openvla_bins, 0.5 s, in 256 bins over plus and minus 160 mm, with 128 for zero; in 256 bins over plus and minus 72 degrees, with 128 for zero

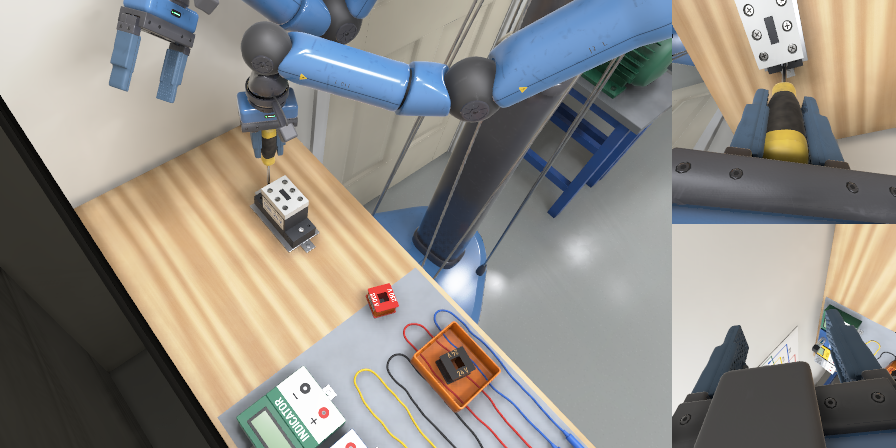R -272 -195 722, -29 94 17, 42 -3 91, 76. L -125 -142 939, -10 52 85, -97 15 -21, 30. Base. Camera 911, 9 -53 -85

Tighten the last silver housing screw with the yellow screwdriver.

128 128 128 128 128 128 207 127 129 128 119 184 217 1 128 128 128
